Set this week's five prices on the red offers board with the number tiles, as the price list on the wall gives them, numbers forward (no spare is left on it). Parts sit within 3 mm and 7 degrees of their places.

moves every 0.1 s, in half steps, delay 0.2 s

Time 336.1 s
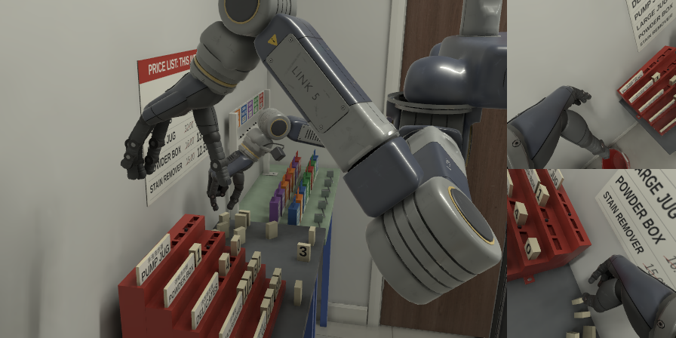C517 R478612546486599509410491457011t515529624i515566626m507544574r490540566l479539559e576585583 L474548410500600500592500461096t515512623i521394624m504394625r487393622l472396602e539549358

R491556561503466510500
R496578531502482505500
R500576511501492503500
R502554501
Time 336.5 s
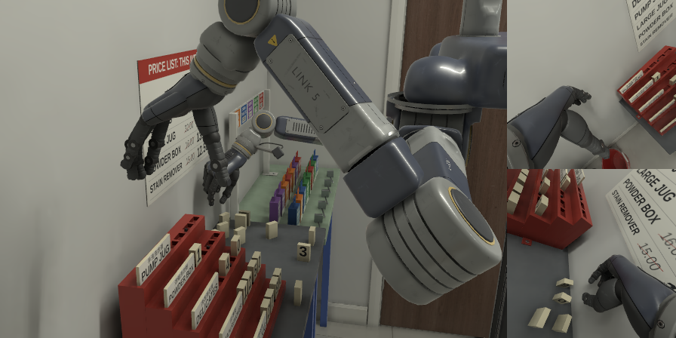C517 R473621566474596506432486428011t515529624i515566626m507544574r490540566l478539560e578586583 L474548410500600500592500462096t515512623i521394624m504394625r487393622l472396602e539549358

R503530499
R503512499
hold
hold
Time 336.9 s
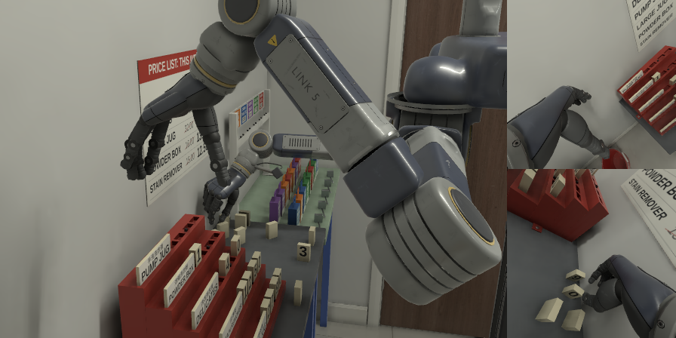C517 R473631566474596505434486427011t515529624i515566626m507544574r490540566l478539560e578589580 L474548410500600500592500462096t515512623i521394624m504394625r487393622l472396602e539549358

hold
hold
R503504499e499496504
R501512498
R502522501
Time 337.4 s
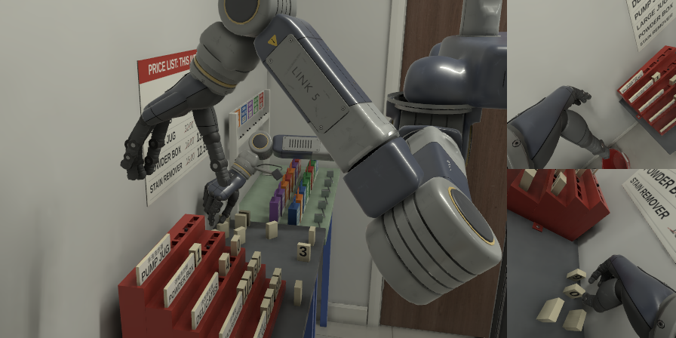C517 R473632566474596506433486427011t515529624i515566626m507544574r490540566l478539560e578589580 L474548410500600500592500462096t515512623i521394624m504394625r487393622l472396602e539549358

R503528499
R503528499
R503522499t500504500i501494500
R502514501t500505500i501493500
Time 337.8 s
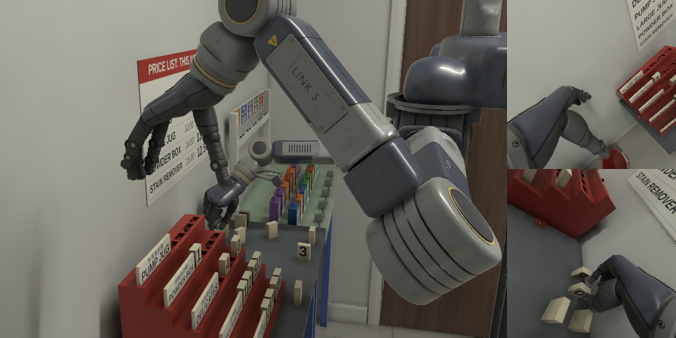C517 R473637566474596506433486427011t515529624i515566626m507544574r490540566l478539560e578590579 L474548410500600500592500462096t515512623i521394624m504394625r487393622l472396602e539549358

R501508503t500505500i501493500
R502504501t500505500i501493500
Rt500501500i500497499
R502498501t501505498i501493497m500500498r500500499l501501499
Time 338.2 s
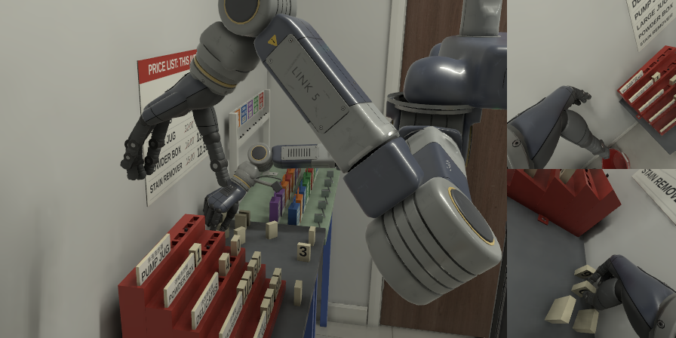C517 R472640566474596506433486427004t515533625i516559626m507544574r490540566l478539560e578592578 L474548410500600500592500462096t515512623i521394624m504394625r487393622l472396602e539549358

R502496501t501507497i501492496m500500497r500500497l501500497
R502484501t501509497i501491497
R504470500i501492498m500500497r500500497l501500497
R508448497500502500500t501508498m500500497r500500497l501500497
